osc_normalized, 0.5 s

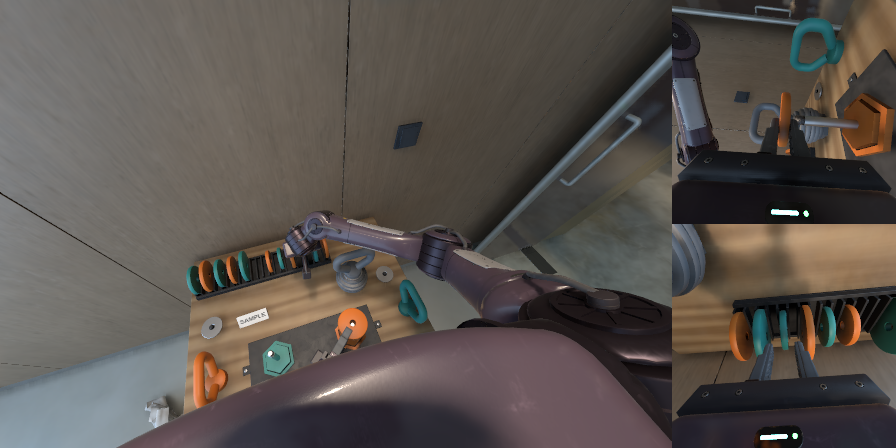R 548 -37 132, 42 -1 -91, 1 100 0, 30. L 244 -95 135, 63 -77 -1, -1 1 -100, 14. Base. Camera 126 -22 822, 57 -19 -80, -31 -95 0

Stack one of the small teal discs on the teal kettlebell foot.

[0.061, -0.002, -0.113, 0.014, -0.003, 0.000, 0.46, -0.006, 0.000, -0.032, -0.013, -0.012, 0.000, 1.00, 0.000, 0.000, 0.000]
